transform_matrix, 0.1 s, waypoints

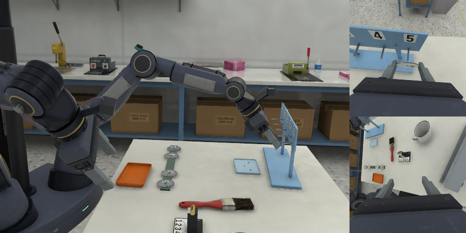R 477 -238 267, 19 57 -80, 44 -78 -45, 78. L 719 387 155, 62 17 -76, 26 -97 0, 59. Base. Camera 864 -800 566, -38 88 -28, 92 40 2
right matrix: 0.879 0.435 0.193 0.477 0.260 -0.779 0.571 -0.238 0.399 -0.452 -0.798 0.267; gripper: 0.078
left matrix: 0.736 0.262 0.624 0.719 0.201 -0.965 0.169 0.387 0.646 0.001 -0.763 0.155; gripper: 0.059
base: 0.000 0.000 0.000

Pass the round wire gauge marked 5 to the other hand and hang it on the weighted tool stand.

right matrix: 0.879 0.435 0.193 0.478 0.260 -0.779 0.571 -0.238 0.399 -0.452 -0.798 0.267
left matrix: 0.736 0.262 0.624 0.728 0.201 -0.965 0.169 0.391 0.646 0.001 -0.763 0.152; gripper: 0.046
